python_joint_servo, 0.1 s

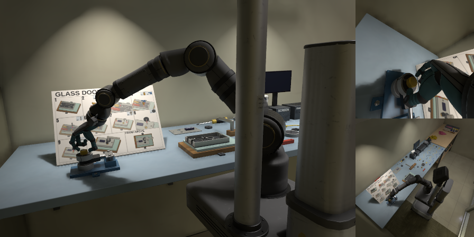R joints -39 34 15 82 -19 28 14, 425 443 71, 0 0 -100, 67 75 0, 22, tips 14 15 91, 14 62 92, 5 37 63. Torso joints 491. Base. Camera -410 466 339, 89 -40 -21, -42 -91 -4
arm.servo_j([-0.674, 0.602, 0.266, 1.432, -0.324, 0.492, 0.238])
arm.gripper.move(0.022)
arm.move_thumb(0.014, 0.015, 0.091)
arm.move_index(0.014, 0.062, 0.092)
arm.move_middle(0.005, 0.037, 0.063)
torso.move(0.491)
base.move(0.000, 0.000, 0.000)

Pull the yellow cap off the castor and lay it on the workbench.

arm.servo_j([-0.682, 0.617, 0.255, 1.445, -0.332, 0.463, 0.249])
arm.gripper.move(0.018)
arm.move_thumb(0.014, 0.016, 0.091)
arm.move_index(0.014, 0.057, 0.092)
arm.move_middle(0.005, 0.037, 0.062)
